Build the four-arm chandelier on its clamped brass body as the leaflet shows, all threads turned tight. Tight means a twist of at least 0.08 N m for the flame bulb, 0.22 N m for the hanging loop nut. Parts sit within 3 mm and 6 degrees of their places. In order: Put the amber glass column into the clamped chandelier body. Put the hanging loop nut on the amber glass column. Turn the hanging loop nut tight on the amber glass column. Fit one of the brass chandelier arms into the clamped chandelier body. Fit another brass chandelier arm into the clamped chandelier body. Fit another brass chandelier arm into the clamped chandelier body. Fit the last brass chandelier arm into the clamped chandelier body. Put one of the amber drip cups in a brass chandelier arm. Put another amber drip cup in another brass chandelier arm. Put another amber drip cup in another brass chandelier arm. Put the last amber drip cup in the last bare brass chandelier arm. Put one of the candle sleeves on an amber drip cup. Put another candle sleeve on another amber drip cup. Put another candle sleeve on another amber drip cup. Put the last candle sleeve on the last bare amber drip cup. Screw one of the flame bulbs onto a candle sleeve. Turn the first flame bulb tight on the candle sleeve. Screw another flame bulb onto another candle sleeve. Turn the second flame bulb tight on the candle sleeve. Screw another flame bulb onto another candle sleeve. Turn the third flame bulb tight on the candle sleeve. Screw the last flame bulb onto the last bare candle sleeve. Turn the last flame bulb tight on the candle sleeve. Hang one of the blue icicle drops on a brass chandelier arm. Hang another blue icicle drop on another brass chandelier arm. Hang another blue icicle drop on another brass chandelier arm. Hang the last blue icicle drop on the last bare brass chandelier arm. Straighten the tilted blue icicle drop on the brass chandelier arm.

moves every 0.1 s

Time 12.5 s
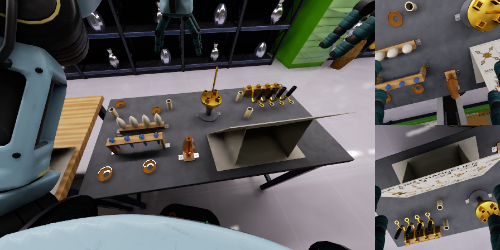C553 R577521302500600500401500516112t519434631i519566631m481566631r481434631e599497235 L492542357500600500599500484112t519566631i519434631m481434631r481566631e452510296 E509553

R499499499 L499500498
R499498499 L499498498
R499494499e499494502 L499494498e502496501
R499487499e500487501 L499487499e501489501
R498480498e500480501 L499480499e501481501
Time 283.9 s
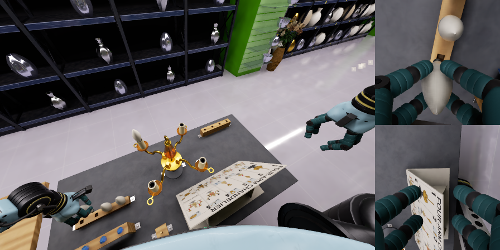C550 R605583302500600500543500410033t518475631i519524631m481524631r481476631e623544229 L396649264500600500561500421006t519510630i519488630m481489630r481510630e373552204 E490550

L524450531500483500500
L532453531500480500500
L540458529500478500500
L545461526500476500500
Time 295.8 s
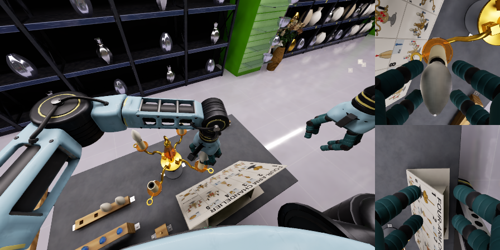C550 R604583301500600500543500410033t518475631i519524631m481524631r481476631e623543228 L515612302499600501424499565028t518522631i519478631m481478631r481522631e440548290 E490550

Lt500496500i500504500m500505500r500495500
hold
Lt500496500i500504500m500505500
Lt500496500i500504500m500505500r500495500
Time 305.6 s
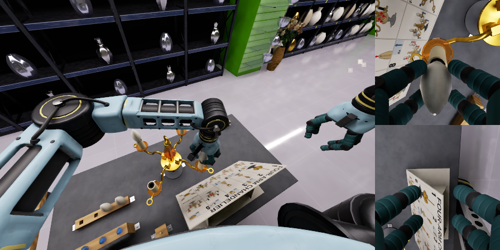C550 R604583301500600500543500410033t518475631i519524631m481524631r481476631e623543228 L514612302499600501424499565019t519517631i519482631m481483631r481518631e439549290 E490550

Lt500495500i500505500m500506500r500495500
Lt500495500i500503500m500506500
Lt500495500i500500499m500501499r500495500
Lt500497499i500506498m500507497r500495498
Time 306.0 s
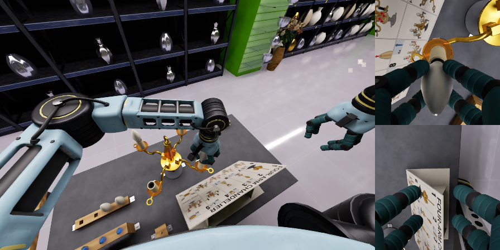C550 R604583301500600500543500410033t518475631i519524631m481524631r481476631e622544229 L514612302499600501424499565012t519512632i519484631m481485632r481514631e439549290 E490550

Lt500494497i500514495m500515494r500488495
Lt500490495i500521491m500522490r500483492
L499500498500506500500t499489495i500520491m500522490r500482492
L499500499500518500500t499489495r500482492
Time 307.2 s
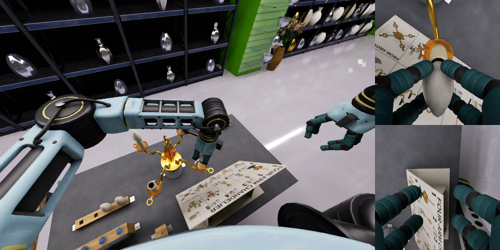C550 R604583301500600500543500410033t518475631i519524631m481524631r481476631e623543229 L515612302498600499557502582006t519511630i519488630m481490631r481512630e440550290 E490550

L499500499499565501500
L499499499499565500500
L499499499499565500500
L499499498499566500500
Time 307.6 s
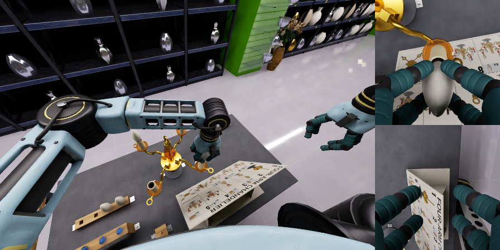C550 R604583301500600500543500410033t518475631i519524631m481524631r481476631e623543228 L515612302497600499599503516006t519511630i519488630m481490631r481512630e441550290 E490550

L499499498499566500500
L500499498499565500500
L500499498499565500500
L500500498499565500500
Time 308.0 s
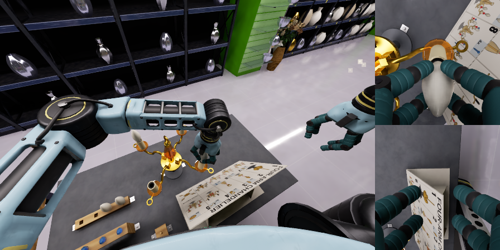C550 R604583301500600500543500410033t518475631i519524631m481524631r481476631e623543228 L515613302497600501579503439006t519511630i519488630m481490631r481512630e441550290 E490550

L499499498499565500500
L499499498498565501500
L499499498498565501500
L499499498498565500500
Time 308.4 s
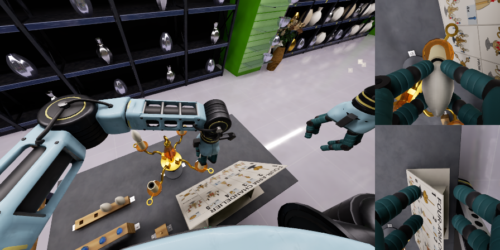C550 R604583301500600500543500410033t518475631i519524631m481524631r481476631e623543228 L515613302496600501510502401006t519511630i519488630m481490631r481512630e441550290 E490550

L499499498499565500500
L499499498499565500500
L499499499499565500500
L499499499498565500500
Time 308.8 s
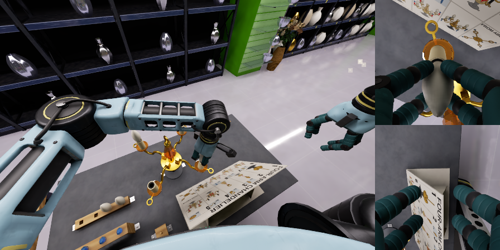C550 R604583301500600500543500410033t518475631i519524631m481524631r481476631e623543228 L515613302498600502435500424006t519511630i519488630m481490631r481512630e440550290 E490550

L499500499499560501500r501482491
L499500499499549501500
L499499499499534500500
hold
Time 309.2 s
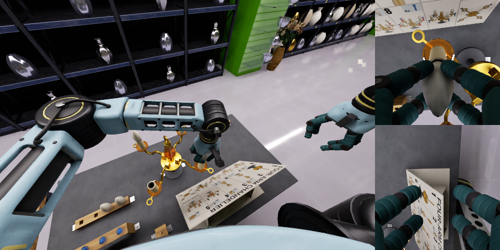C550 R604583301500600500543500410033t518475631i519524631m481524631r481476631e622543229 L514613302499600501404499471006t519511630i519488630m481490631r481512630e440550290 E490550

L498499499500506500500
Lt499493498i501511496m501513495r501488495
Li501511496m501513495r501488495
Li501511496r501488495
Lt499496498i500506497m500507497r500494497
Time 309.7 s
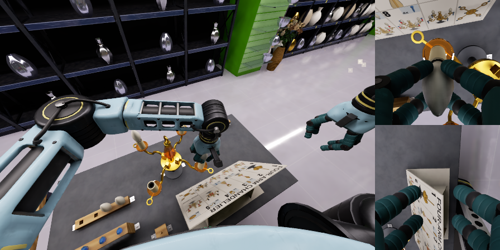C550 R604583301500600500543500410033t518475631i519524631m481524631r481476631e622544229 L514613302498600502404499473007t519511630i519487631m481489631r481512630e439550290 E490550

Lt500500499i500501500m500500499r500499500
Lt500502500i500498500m500498500r500502500
Lt500504500i500496500m500496500r500504500
Lt499509500i500492500m500490500r500509500
Lt499511500i500490500m500489499r500511500
Lt499507500i500491500m500490499r500507500
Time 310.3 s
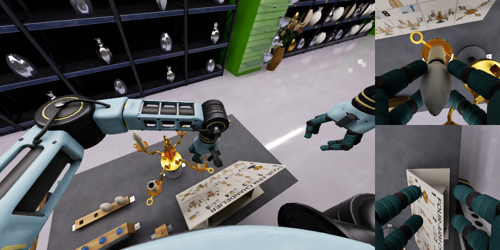C550 R604583301500600500543500410033t518475631i519524631m481524631r481476631e623543229 L514613302498600502404499473023t519520630i519480631m481480631r481520631e440550290 E490550

Lt500503501i500496500m500496500r500502501
L500500498500494500500i500500501m500500501
L500500498501482500500i500502500m500502500
L499500498501465500500m500502500
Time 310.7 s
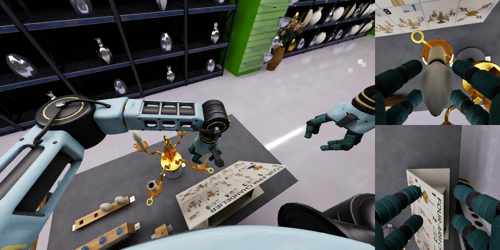C550 R604583301500600500543500410033t518475631i519524631m481524631r481476631e623543228 L515613302498600502406499465029t519523631i519477631m481477631r481522631e440550290 E490550

L499499499501450499500
L499499499501441499500
L500499499502437499500
L500499499502435500500
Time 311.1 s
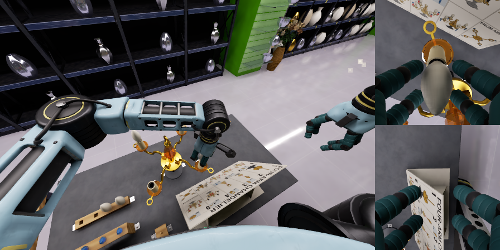C550 R604583301500600500543500410033t518475631i519524631m481524631r481476631e623543228 L515613302498600502448500414029t519523631i519478631m481478631r481522631e440550290 E490550

L500499499502435500500
L499500498501435499500
L499500498502435499500
L499500499502435499500
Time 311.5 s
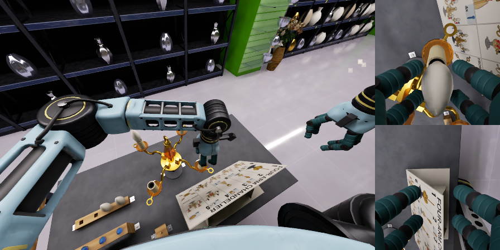C550 R604583301500600500543500410033t518475631i519524631m481524631r481476631e622543229 L515613302497600501527502404029t519523631i519478631m481478631r481522631e441550290 E490550

L499499499502435500500
L499499499501435500500
L499499499502435499500
L499500499502435499500
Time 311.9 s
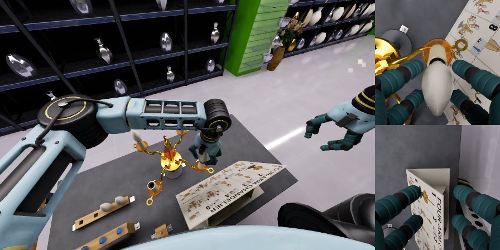C550 R604583301500600500543500410033t518475631i519524631m481524631r481476631e623543228 L515613302497600500588503453029t519523631i519478631m481478631r481522631e441550290 E490550

L499500499502435500500
L499500499501435500500
L499499499501435500500
L499499499502435499500
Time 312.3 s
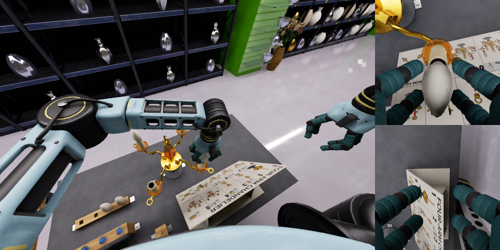C550 R604583301500600500543500410033t518475631i519524631m481524631r481476631e623543228 L515613302497600499595503532029t519523631i519478631m481478631r481522631e441550290 E490550

L499499499502435499500
L498500499502435500500
L498500499501435500500
L498499498501435500500e498503500
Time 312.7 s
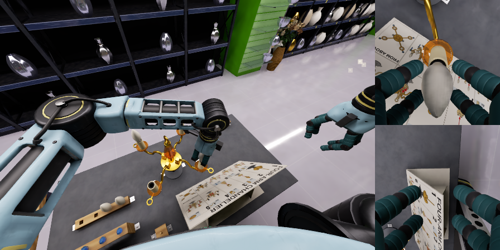C550 R604583301500600500543500410033t518475631i519524631m481524631r481476631e623543229 L514613302498600500542501591029t519523631i519478631m481478631r481522631e440549290 E490550

L499499498501435499500
L499499498502435499500
L499500499502435500500
L499500499501441500500
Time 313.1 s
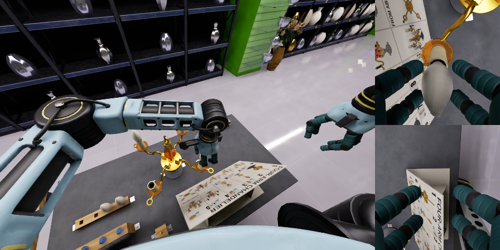C550 R604583301500600500543500410033t518475631i519524631m481524631r481476631e623543228 L514613302499600501464499593029t519523631i519478631m481478631r481522631e440550290 E490550

L499500499501451500500
L499499498501467499500
L499499498500483500500
L499499499500494500500
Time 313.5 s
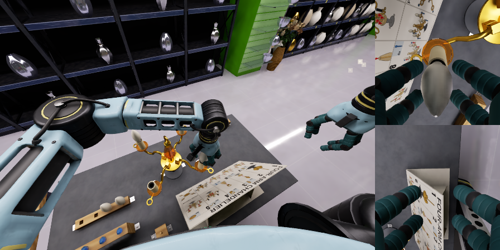C550 R604583301500600500543500410033t518475631i519524631m481524631r481476631e623543228 L514613302499600501425499566029t519523631i519478631m481478631r481522631e439550290 E490550

hold
hold
hold
Lt500495500i500505500m500505500r500494500
hold
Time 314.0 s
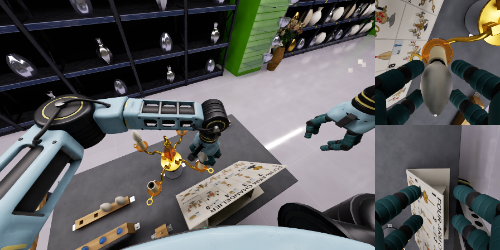C550 R604583301500600500543500410033t518475631i519524631m481524631r481476631e623543228 L514613302499600501425498566024t519520631i519480631m481480631r481519632e440550290 E490550

Lt500495500m500505500r500494500
Lt500495500i500505500m500505500r500494500
Lt500495500i500505500m500505500r500494500
Lt500495500m500505500r500494500
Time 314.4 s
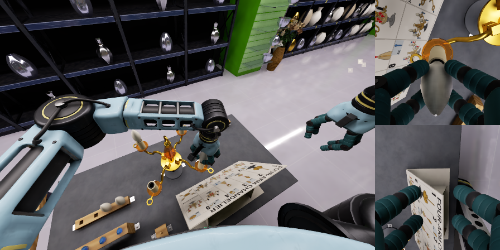C550 R604583301500600500543500410033t518475631i519524631m481524631r481476631e623543228 L514613302499600501425499566014t519514631i519484631m481485631r481514632e440550290 E490550

Lt500495500i500499500m500499500r500499499
Lt500499499i500502499m500502499r500496498
Lt500495497i500510496m500510496r500489495
Lt500491496i500518493m500518493r500483493
L499500498500506500500t500492497i500516494m500516494
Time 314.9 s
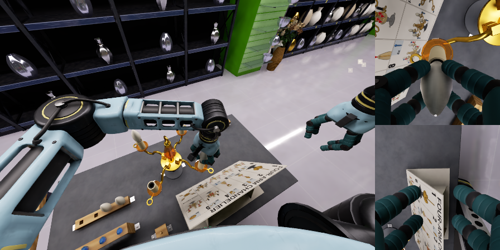C550 R604583301500600500543500410033t518475631i519524631m481524631r481476631e623543228 L514613302499600501425499566009t519511630i519486631m481487631r481511631e440550290 E490550

L499500498500518500500m500513494r500486494
L498499499499535500500t499493497i500513495m500512495
L498499499499552500500
L499500499499563500500t499492497i500515494m500513495r500485494
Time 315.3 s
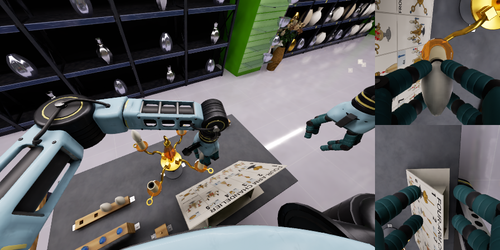C550 R604583301500600500543500410033t518475631i519524631m481524631r481476631e622543229 L514613302499600500454499589008t519511630i519487630m481488630r481511631e439550290 E490550

L499500499499568500500t499491496i500517492m500515493r500483492
L499500499499570500500t499490495i500519491m500517492r500481491
L499500499499570501500
L499500499499570501500i500518492
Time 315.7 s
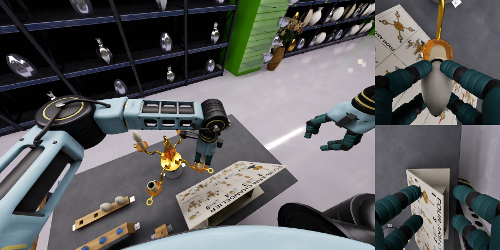C550 R604583301500600500543500410033t518475631i519524631m481524631r481476631e622543229 L514613302498600500536501593007t519510630i519487630m481488630r481510631e440550290 E490550

L499500499499570501500
L499500499498570500500
L499500499498570500500
L499500499499570500500
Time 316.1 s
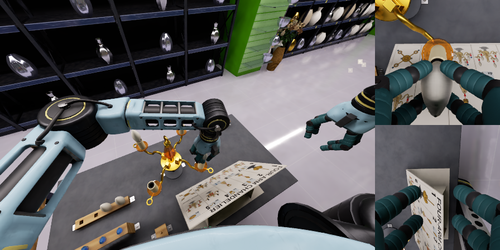C550 R604583301500600500543500410033t518475631i519524631m481524631r481476631e622544229 L514613302497600499595503532007t519510630i519487630m481488630r481510631e440551290 E490550

L499500499499570500500
L499500498499570500500
L499500498499570500500
L499500498499570500500
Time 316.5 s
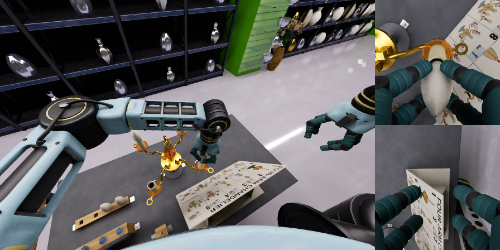C550 R604583301500600500543500410033t518475631i519524631m481524631r481476631e622543229 L515613302497600500585503448007t519510630i519487630m481488630r481510631e441551290 E490550

L498499499499570500500
L498499499499569501500
L499499499499569501500
L499500498498570500500
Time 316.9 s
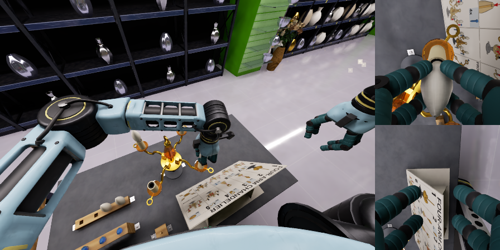C550 R604583301500600500543500410033t518475631i519524631m481524631r481476631e623543229 L514613302497600502516502401007t519510629i519487630m481488630r481510631e441550290 E490550

L499500498498570500500
L499500498498561500500
L499499499499544500500
L499499499500526500500t499492497i500515494m500514494r500484493
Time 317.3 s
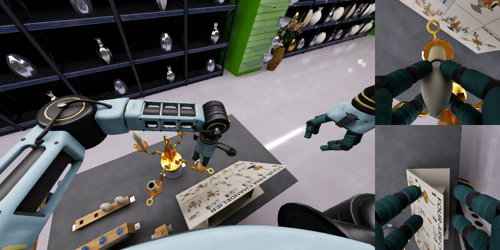C550 R604583301500600500543500410033t518475631i519524631m481524631r481476631e623543228 L515613302498600502444500417006t519510629i519487630m481489630r481510631e440551290 E490550

L499499499500512500500t499494498i500513495m500512495r500486494
Lt499493498i500515494m500513494r500484493
Lt499492496i500517492m500514493r500482491
Lt498491496i500518492m500515492r500481490
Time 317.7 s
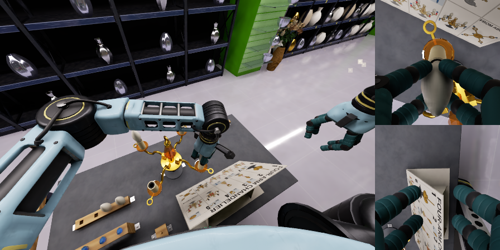C550 R604583301500600500543500410033t518475631i519524631m481524631r481476631e623543228 L514613302498600502436500423005t520508629i519487630m481491630r481510631e440550290 E490550

hold
L500499498500504500500
L500499498500509500500
L500499499500513500500
L500499499500514500500
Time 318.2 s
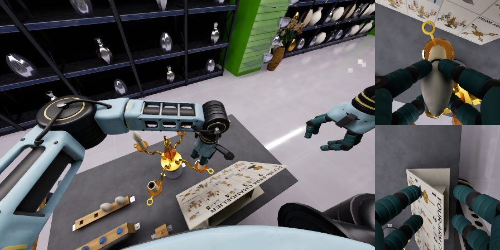C550 R604583301500600500543500410033t518475631i519524631m481524631r481476631e623543228 L515613302498600501431500428005t521508629i519487630m481491629r481511631e440551290 E490550

L500499499500512500500
hold
L500499498
hold
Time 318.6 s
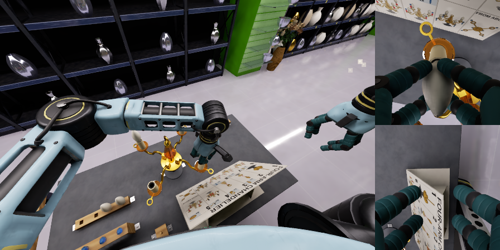C550 R604583301500600500543500410033t518475631i519524631m481524631r481476631e623543228 L514613302498600501424499435004t521507629i519487630m481494629r481510630e440551290 E490550

hold
Lt499495498i500515493m500509495r500485493
Lt499504500i500505497m500498499r500497497
Lt498515502i500492500m500485502r500511500
Lt498518502i500488501m500480502r500516501
Lt498519502i500486501m500478503r500516501
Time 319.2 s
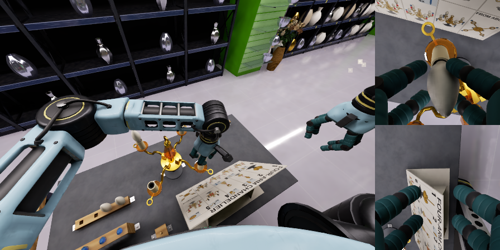C550 R604584301500600500543500410033t518475631i519524631m481524631r481476631e622543228 L515613302498600501424499435025t521520630i519479631m481481630r481521631e440550290 E490550

Lt498516502i500492501m500488502r500513501
L498500499t498505500m500496500r500505500
Lt498499500r500500501
L499493499r500498500
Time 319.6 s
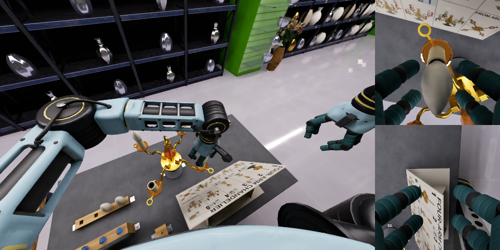C550 R604583301500600500543500410033t518475631i519524631m481524631r481476631e623543228 L514613302498600502424499436038t518528631i519474631m481474631r481528631e440550290 E490550

L500481499r500498500
L498468498500499500500t500499500
L493458498500497500500
L481456498500493500500
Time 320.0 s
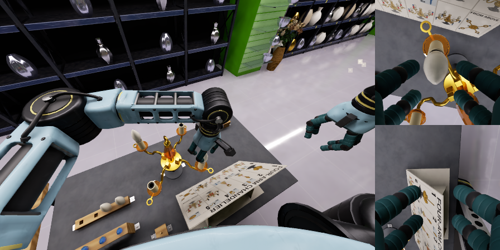C550 R604584301500600500543500410033t518475631i519524631m481524631r481476631e622543228 L513602302498600502425500434037t518527631i519474631m481474631r481527631e439546290 E490550

L464458498500489500500
L448466498500485500500
L438474498500482500500
L434482497499479500500
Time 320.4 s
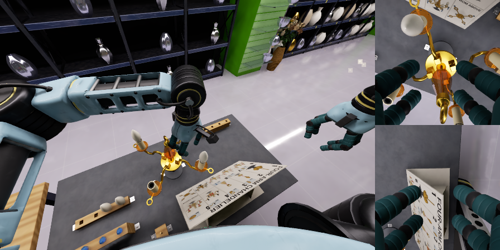C550 R604583301500600500543500410033t518475631i519524631m481524631r481476631e623543228 L496590301499600502439501421037t518527631i519474631m481474631r481526631e423541287 E490550

L432487497499477501500
L432491497499476501500
L431493497499475501500
L431495497499474501500
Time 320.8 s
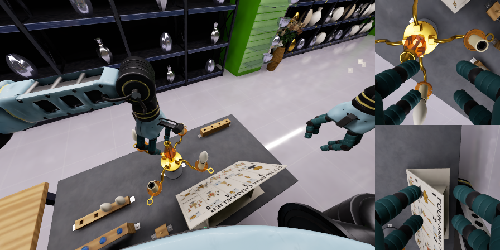C550 R605583301500600500543500410033t518475631i519524631m481524631r481476631e623543228 L475587301499600501461501408037t518527631i519474631m481474631r481526631e402540278 E490550

L430497497499473501500
L430498497499472500500
L430499497499472500500
L431499496499472501500e464504451
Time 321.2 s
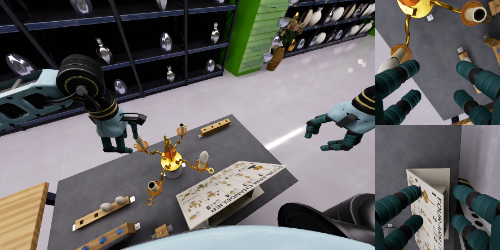C550 R605583301500600500543500410033t518475631i519524631m481524631r481476631e623543228 L447586301500600500498500400037t518527631i519474631m481474631r481526631e385543262 E490550

L431500496499471501500
L431500497500471501500
L431501497500472501500
L430501497500472501500
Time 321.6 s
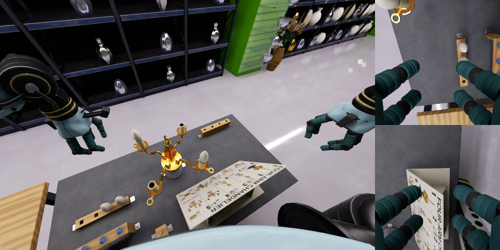C550 R605583302500600500543500410033t518475631i519524631m481524631r481476631e623544229 L423586300500600500532500405037t518527631i519474631m481474631r481526631e375545245 E490550

L431502497500473500500
L430501498500474500500
L431501498500475501500
L431501498500476501500
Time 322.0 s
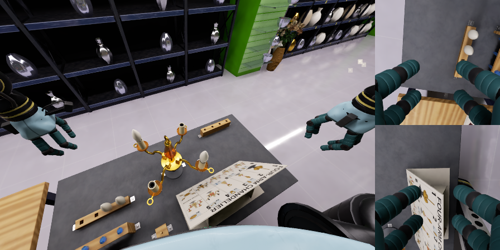C550 R605583302500600500543500410033t518475631i519524631m481524631r481476631e623544229 L399586300501600500560500420037t518527631i519474631m481474631r481526631e372547232 E490550

L431501498500478501500
L431500498500480501500
L432499498500482501500
L439499498500485501500
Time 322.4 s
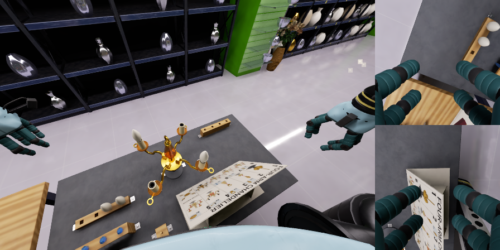C550 R605583302500600500543500410033t518475631i519524631m481524631r481476631e623544229 L375586300501600500577499437037t518527631i519474631m481474631r481526631e371549226 E490550

L451499499500490502500
L467499499500494502500
hold
hold
